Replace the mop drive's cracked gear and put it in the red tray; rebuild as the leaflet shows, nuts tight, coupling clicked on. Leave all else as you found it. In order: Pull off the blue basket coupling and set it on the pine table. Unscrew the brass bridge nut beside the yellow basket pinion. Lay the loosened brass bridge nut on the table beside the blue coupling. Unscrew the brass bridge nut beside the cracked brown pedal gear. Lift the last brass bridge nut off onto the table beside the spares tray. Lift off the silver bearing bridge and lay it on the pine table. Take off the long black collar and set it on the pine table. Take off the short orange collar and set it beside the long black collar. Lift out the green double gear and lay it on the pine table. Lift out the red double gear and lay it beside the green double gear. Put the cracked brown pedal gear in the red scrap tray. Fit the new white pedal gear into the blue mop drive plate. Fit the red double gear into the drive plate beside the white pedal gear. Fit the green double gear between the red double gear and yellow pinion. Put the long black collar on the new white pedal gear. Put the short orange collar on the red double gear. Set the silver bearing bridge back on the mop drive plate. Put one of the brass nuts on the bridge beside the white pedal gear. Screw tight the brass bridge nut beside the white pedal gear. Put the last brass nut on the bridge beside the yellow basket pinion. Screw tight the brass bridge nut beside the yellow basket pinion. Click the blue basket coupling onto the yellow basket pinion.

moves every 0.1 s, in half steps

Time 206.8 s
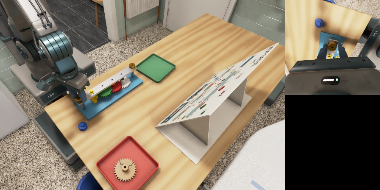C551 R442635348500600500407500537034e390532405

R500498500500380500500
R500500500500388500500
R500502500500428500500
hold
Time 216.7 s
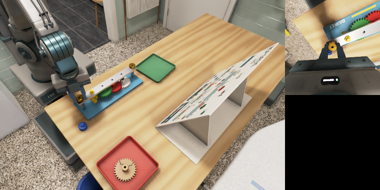C551 R442636347500600499595501533025e391533406

R497500503504620499500
R497500503504620499500
R499500504504620499500
R499500504503622499500
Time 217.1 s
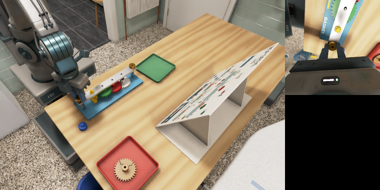C551 R442636348500600499587500451025e392533407

R499500504503622499500
R499500504503622499500
R499500504504620499500
R499500504504620499500
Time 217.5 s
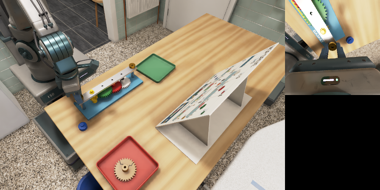C551 R442636348500600499521499402025e392533407

R499502504504620499500
R499502504504614501500e511502506
R499502502504574501500
R499502502502530501500
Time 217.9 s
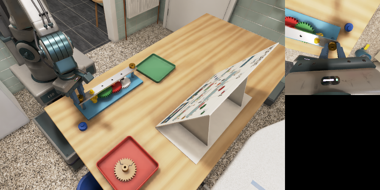C551 R442636348500600499458499409025e393533408

hold
hold
R499502502502500501510
R499502502502500501509
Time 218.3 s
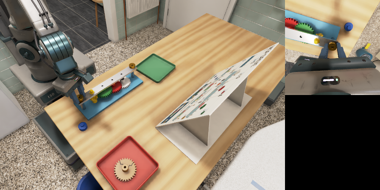C551 R442636348500600499457499410036e393533408

hold
hold
R500498500500492500500
R500498500500452500500
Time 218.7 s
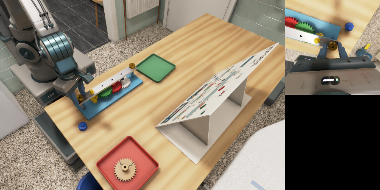C551 R442636348500600500462500408034e393533408

R501498498499410497500
R501500498499386497500
R500500500498380499500
R500500500498380499500
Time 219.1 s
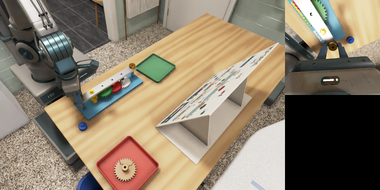C551 R442636348500600500539500408034e393533407

R498500499498380499500
R498500499498380499500
R500500500498380499500
R502500501497380501500
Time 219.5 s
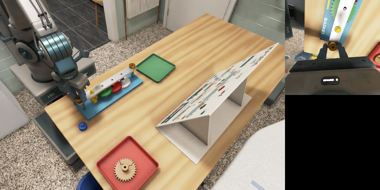C551 R442636348500600500595500468034e392533407

R502500501497380501500
R500498500500380500500
R500498500500380500500
R500500500498380499500
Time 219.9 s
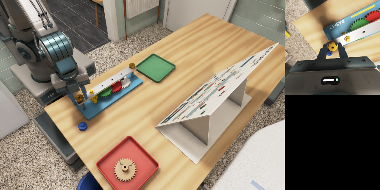C551 R442636348500600500587500550034e392533406

R500500500498380499500
R498500499498380499500
R500500500498380499500
R500500500498380499500
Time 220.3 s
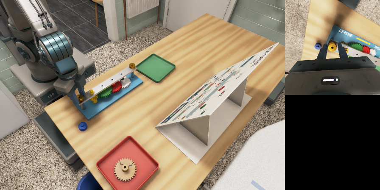C551 R442636348500600500520500598034e391533406

R500500500499380502500
R500500500497380501500
R500500500498380499500
R500498500498380499500
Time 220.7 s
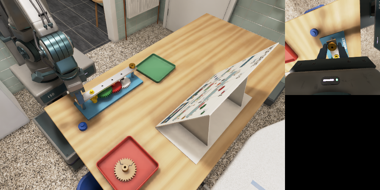C551 R442636348500600500440500580034e391533406

R500500500500380500500
R500500500498380499500
R500500500498382499500
R500500500498380499500
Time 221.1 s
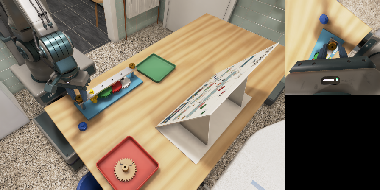C551 R442636348500600500400500508034e390533405

R500500500500388500500
R498500499500428500500
R500500500500470500500
R500500500
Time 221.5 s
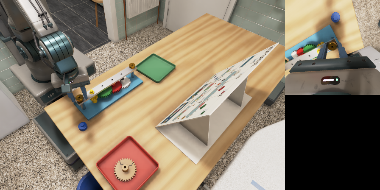C551 R442636348500600500406500465034e390533405

hold
R500500500500502500466
R500500500
hold
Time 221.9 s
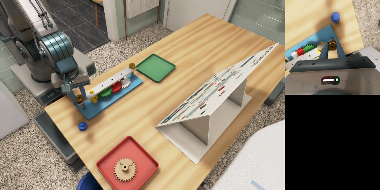C551 R442636348500600500406500466025e390533405

hold
R500500500500508500500
R500500500500546500500
R500500500500590500500
R500500500500614500500
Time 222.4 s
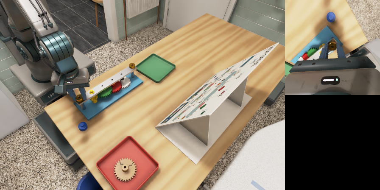C551 R442636348500600500400500496025e390533405

R500500500502620501500
R498500499502620501500
R498500499502622501500
R498500499502622501500
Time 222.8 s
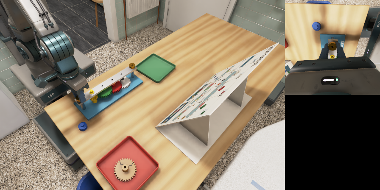C551 R442636348500600500423500564025e390533405

R498500499503620499500
R498500499503620499500
R498500499504620499500
R496500501504620499500
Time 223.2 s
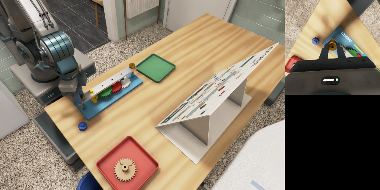C551 R442636348500600499508501600025e391533406

R496500501504620499500
R496500501504622501500
R496500501504620501500
R497500501504620499500e509500505
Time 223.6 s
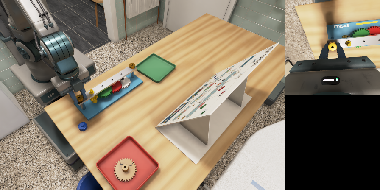C551 R442636347500600499580501560025e391533406

R497500501504620499500
R497500503504620499500
R497500503504622499500
R497500503503620499500
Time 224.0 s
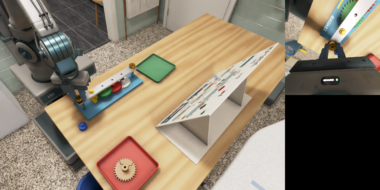C551 R442636347500600499598500479025e392533407

R499500504503620499500
R499500504503620499500
R499500504504620499500
R499500504504620499500
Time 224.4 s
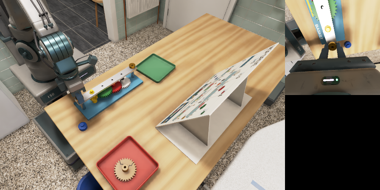C551 R442636348500600499549499413025e392533407

R499502504504620501500
R499502502504620501500
R499502502504614501500
R499502502502574501500
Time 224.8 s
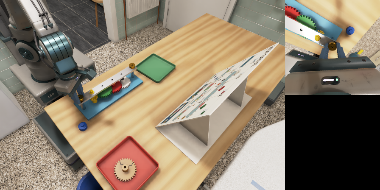C551 R442636348500600499469499405025e393533407

R499502502502530501500
hold
hold
R499502502502500501510
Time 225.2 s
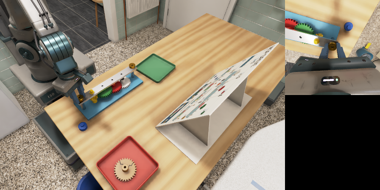C551 R442636348500600499456499410025e393533408

R499502502502500501509
R500500500
hold
R500500500501492498500
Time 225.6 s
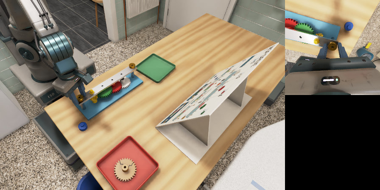C551 R442636348500600500456500410034e393533407

R500500500500452500500
R500500500500408500500
R503498499498384499500
R503500499498378499500
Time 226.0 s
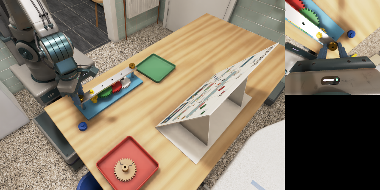C551 R442636348500600500497500400034e393533407

R500500500498378499500
R498500499498378499500
R500498500498378499500
R500498500500378500500
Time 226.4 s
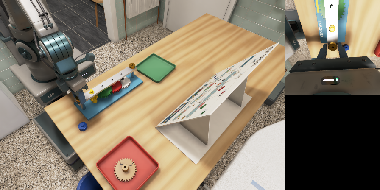C551 R442636348500600500580500441034e392533407

R500500500500378500500
R500500500500380500500
R500500500498380499500
R500500500498378499500
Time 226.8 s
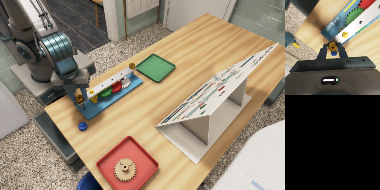C551 R442636348500600500598500522034e392533406

R500500500498378499500
R500500500498378499500
R500500500498378499500
R498500499500378500500
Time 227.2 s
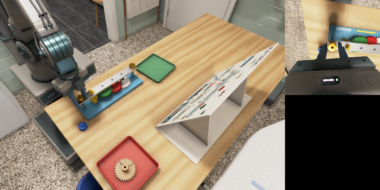C551 R442636348500600500547500588034e391533406

R500500500500380500500
R500500500498380499500
R500500500498378499500
R498498499498378499500
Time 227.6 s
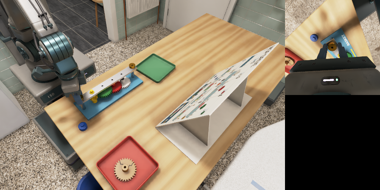C551 R442636348500600500465500594034e391533405

R500500500498378499500
R500500500498386499500
R500500500498426499500
hold
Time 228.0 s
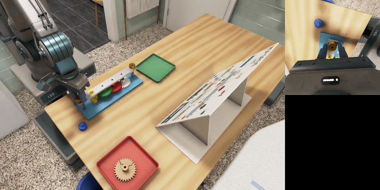C551 R442636348500600500411500545034e390533405

R500500500500496500500
hold
R500500500500500500466
hold
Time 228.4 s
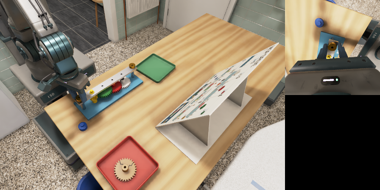C551 R442636348500600500410500544025e390533405

hold
hold
R499500502500508500500
R499500502500548500500
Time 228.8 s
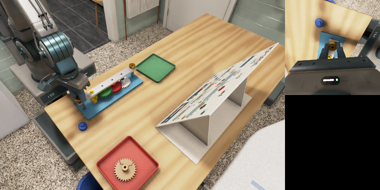C551 R442636348500600500412500548025e390533405

R499500502502592501500
R499500502502616501500
R499500502502622501500
R499500502502622501500
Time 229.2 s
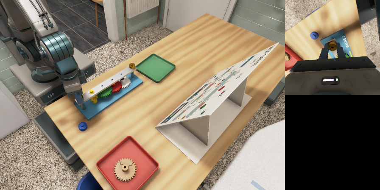C551 R442636348500600499473501596025e390533405

R499500502504622499500
R499500502504622499500
R499500502504622499500
R499500502504622499500e509500505
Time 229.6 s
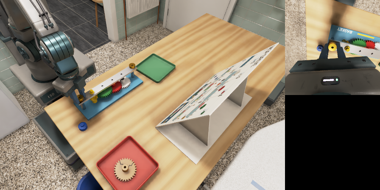C551 R442636348500600499555501583025e391533406

R499500504504622499500
R499500504504622499500
R499500504504622499500
R499500502504622499500
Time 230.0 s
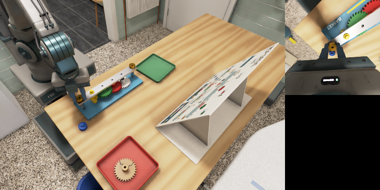C551 R442636348499600499599501513025e392533406

R499500502503622499500
R499500502503622499500
R499500502503622499500
R499500502503622499500
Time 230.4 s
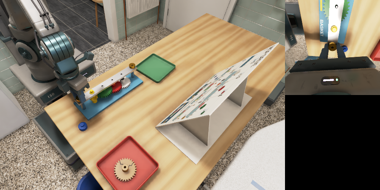C551 R442636348499600499575500433025e392533407

R499500502503622499500
R499500502503622499500
R499500502503616499500
R499500502503578499500
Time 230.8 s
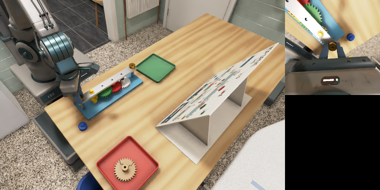C551 R442636348500600500505500400026e393533407

hold
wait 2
R497500501502504501518
hold
hold
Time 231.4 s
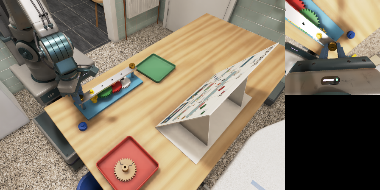C551 R442636348500600500498500400026e393533407

hold
hold
hold
hold
hold
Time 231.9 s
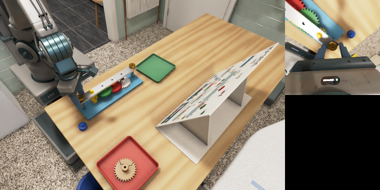C551 R442636348500600500497500400044e393533407

R501488496500494500500
R504468489500484500500
R505458474498460499500
R505468455498424499500
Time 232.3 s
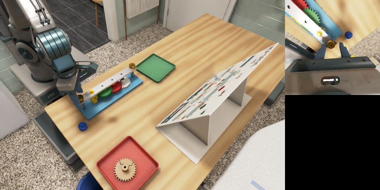C551 R442632346500600500505500400044e392533407

R506486445498398499500
R508500446498388499500
R506512451498388499500e538512475
R504522457498388499500
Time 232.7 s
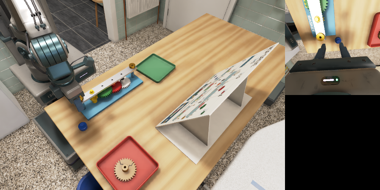C551 R443630335500600500575500434044e399535402

R506532464498388499500
R503540472498386499500
R503548480498394499500
R502554488498406499500
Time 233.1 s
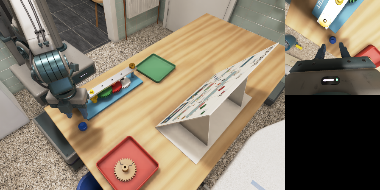C551 R444638329500600500600500506044e404537396

R500546494498432499500
R499524497498466499500
hold
hold
